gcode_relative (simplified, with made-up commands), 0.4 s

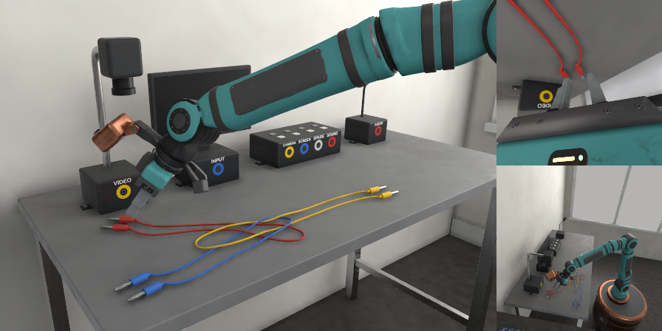R 723 411 858, 41 42 -81, -71 70 0, 31. Camera -95 719 1235, 77 -56 -32, -59 -81 -1

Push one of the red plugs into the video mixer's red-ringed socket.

G91 G1 X19.0 Y17.4 Z-11.1 A0.3 B0.1 C3.1 S31.0
